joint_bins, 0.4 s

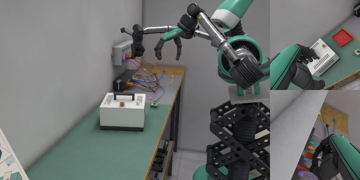R joints 117 14 -107 56 -102 102 -45, 671 -170 182, 23 7 -97, -6 -99 -9, 0, tips 17 38 106, 19 53 108, 7 45 63, -10 43 56, -22 41 51. L joints -29 85 85 131 94 -97 36, 373 332 308, 0 0 -100, -100 0 0, 61, tips 15 -9 125, 21 -85 126, 4 -85 125, -12 -86 122, -27 -87 110. Torso joints 188. Base. Camera 210 1541 538, 24 -92 -30, -97 -26 1

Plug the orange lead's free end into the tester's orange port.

128 128 128 129 128 128 128 0 128 132 126 129 125 126 128 128 128 128 128 128 128 128 128 128 128 128 128 128 128 128 161 128 128 128 128 128 128 128 128 128 128 128 128 128 128 128 128 128 128 128
